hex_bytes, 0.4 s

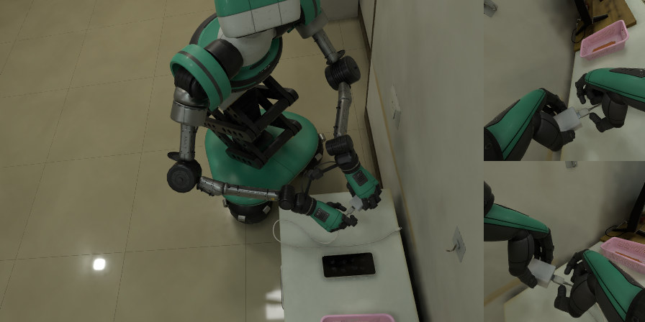R 114 1259 589, 64 71 30, 55 -14 -83, 12, tips 17 27 108, 18 66 108, 6 42 73, -10 40 65, -21 39 57. L 149 1230 619, 5 100 4, -56 -1 83, 35, tips 15 -21 124, 19 -71 126, 4 -71 125, -13 -71 121, -28 -67 109. Camera 1410, -16 82 55, 98 19 0

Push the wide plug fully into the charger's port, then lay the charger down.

7B57E88467D48577E1E3B7FF8138027F37EF7FF8008008008007FE80C7FE802816800800800800800800C9A800800800800800800800800800800800800800800800
